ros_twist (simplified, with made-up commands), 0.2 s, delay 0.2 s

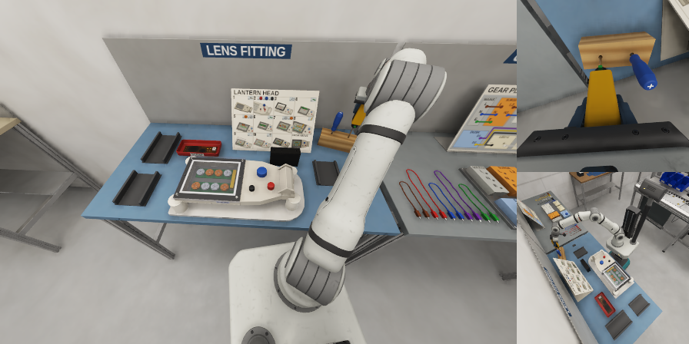R 643 -432 200, 37 -20 -91, 49 87 0, 42. Base. Head -8 51. Camera -1 139 641, 62 -9 -78, -14 -99 0

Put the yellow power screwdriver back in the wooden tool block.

twist: {linear: {x: 0.002, y: -0.002, z: -0.067}, angular: {x: 0.00, y: 0.00, z: 0.00}}
gripper: {position: 0.031}
cmd_vel: {linear: {x: 0.000, y: 0.000}, angular: {z: 0.00}}
head: {pan: 0.00, tilt: 0.00}
